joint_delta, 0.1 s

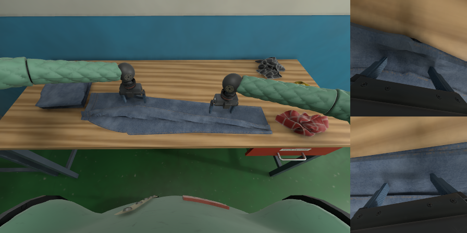R joints 61 56 -85 115 67 -80 61, 644 -260 826, 0 0 -100, 0 -100 0, 109. L joints 82 48 -108 105 77 -68 60, 723 239 825, 0 0 -100, 0 -100 0, 109. Torso joints 747. Base. Head 0 54. Camera 137 0 1495, 58 0 -82, 0 -100 0

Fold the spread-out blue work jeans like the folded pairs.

R495499498499494504501500 L496500499500495504502500 B500500500 E501500
